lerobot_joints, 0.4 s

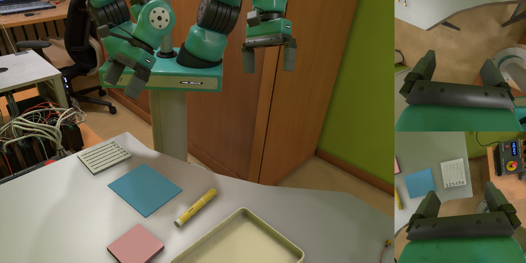R joints -35 41 130 -83 57 -29, 528 -20 165, 47 -45 -76, -70 -72 0, 94. L joints 16 13 119 139 -21 -22, 517 345 224, 44 6 -90, -53 -79 -31, 94. Camera 1220 231 504, -83 -6 -56, -8 100 1
{"right_j1.pos": -35.2, "right_j2.pos": 40.8, "right_j3.pos": 129.7, "right_j4.pos": -82.8, "right_j5.pos": 56.8, "right_j6.pos": -28.7, "right_grip.pos": 100, "left_j1.pos": 15.6, "left_j2.pos": 12.7, "left_j3.pos": 119.0, "left_j4.pos": 139.3, "left_j5.pos": -20.8, "left_j6.pos": -22.1, "left_grip.pos": 100}

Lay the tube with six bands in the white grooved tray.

{"done": true}
